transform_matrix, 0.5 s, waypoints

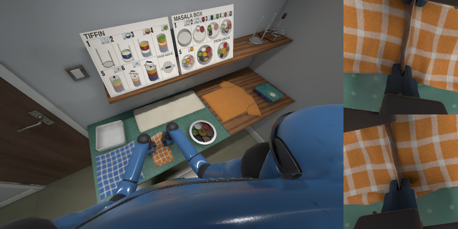R 425 -66 26, -4 24 -97, 99 15 0, 4. L 406 38 25, 2 -8 -100, -99 -15 -1, 3. Base. Camera 99 -20 910, 53 -16 -83, -28 -96 0
right matrix: -0.146 0.989 -0.035 0.425 0.958 0.151 0.244 -0.066 0.247 0.002 -0.969 0.026; gripper: 0.004
left matrix: 0.147 -0.989 0.018 0.406 -0.985 -0.148 -0.083 0.038 0.084 -0.005 -0.996 0.025; gripper: 0.003
base: 0.000 0.000 0.000

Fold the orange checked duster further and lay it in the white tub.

right matrix: -0.147 0.989 -0.035 0.425 0.959 0.151 0.241 -0.066 0.244 0.001 -0.970 0.032; gripper: 0.007
left matrix: 0.147 -0.989 0.016 0.406 -0.986 -0.148 -0.081 0.038 0.082 -0.004 -0.997 0.031; gripper: 0.001
base: 0.000 0.000 0.001
